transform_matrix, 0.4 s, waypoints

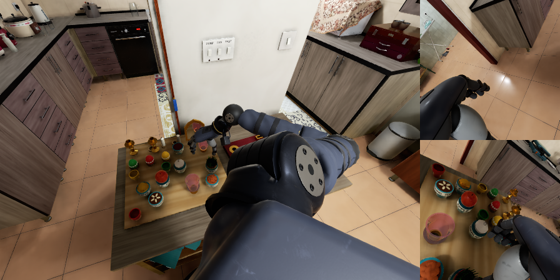R 325 -452 169, 0 1 -100, 93 36 0, 70, tips 15 5 125, 21 89 126, 4 90 125, -12 90 122, -28 91 108. L 399 339 298, 0 0 -100, -98 -20 0, 96, tips 15 12 123, 21 -106 124, 4 -106 125, -13 -107 122, -28 -104 102. Base. Head -61 47. Camera 86 -70 726, 33 -60 -73, -88 -48 0
right matrix: -0.362 0.932 -0.001 0.325 0.932 0.362 0.008 -0.452 0.008 0.002 -1.000 0.169; gripper: 0.070; thumb: 0.015 0.005 0.125; index: 0.021 0.089 0.126; middle: 0.004 0.090 0.125; ring: -0.012 0.090 0.122; little: -0.028 0.091 0.108
left matrix: 0.199 -0.980 0.002 0.399 -0.980 -0.199 -0.003 0.339 0.003 -0.001 -1.000 0.298; gripper: 0.096; thumb: 0.015 0.012 0.123; index: 0.021 -0.106 0.124; middle: 0.004 -0.106 0.125; ring: -0.013 -0.107 0.122; little: -0.028 -0.104 0.102
base: 0.000 0.000 0.000
head: -1.073 0.822

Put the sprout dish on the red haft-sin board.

right matrix: -0.422 0.906 -0.001 0.299 0.906 0.422 0.004 -0.475 0.004 0.001 -1.000 0.118; thumb: 0.015 0.004 0.125
left matrix: 0.198 -0.980 -0.003 0.400 -0.980 -0.198 -0.002 0.340 0.001 0.003 -1.000 0.297
